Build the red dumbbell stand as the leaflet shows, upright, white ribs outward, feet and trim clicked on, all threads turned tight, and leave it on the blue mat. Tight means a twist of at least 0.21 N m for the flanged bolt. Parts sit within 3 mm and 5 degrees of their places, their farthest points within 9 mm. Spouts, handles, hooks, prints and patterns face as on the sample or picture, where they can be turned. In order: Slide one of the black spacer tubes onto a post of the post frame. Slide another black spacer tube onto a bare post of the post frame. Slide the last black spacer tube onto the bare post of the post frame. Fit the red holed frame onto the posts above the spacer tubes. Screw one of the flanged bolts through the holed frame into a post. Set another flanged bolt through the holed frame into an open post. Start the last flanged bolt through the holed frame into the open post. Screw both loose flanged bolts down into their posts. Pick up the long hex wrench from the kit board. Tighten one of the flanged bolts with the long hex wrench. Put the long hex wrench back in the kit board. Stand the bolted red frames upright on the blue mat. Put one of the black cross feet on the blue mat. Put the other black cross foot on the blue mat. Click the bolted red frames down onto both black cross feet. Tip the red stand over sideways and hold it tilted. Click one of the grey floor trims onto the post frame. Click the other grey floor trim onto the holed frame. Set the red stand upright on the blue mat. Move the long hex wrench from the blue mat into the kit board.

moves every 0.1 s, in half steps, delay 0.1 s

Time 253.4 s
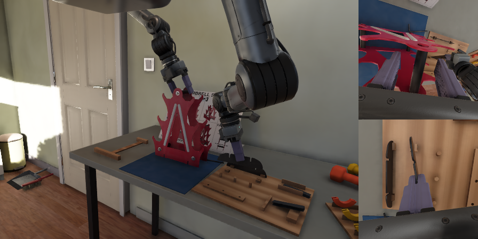C514 R556581437534594491472501404002e547504355 L507532483544590495578459453059e426428526

R442498462500424500500
R442500462500428500500e597436491
R446502465500432500500e584440503
R439502472499436503500e569452526
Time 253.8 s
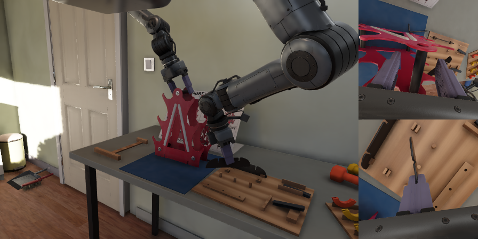C514 R544581429534594510527500404002e567490353 L507532483544589495578459453059e426428526

R432500485500442500500e553468552
R422502510500452500500e524494567
R410504529500464500500e494520571
R407502547500474500500e471538569
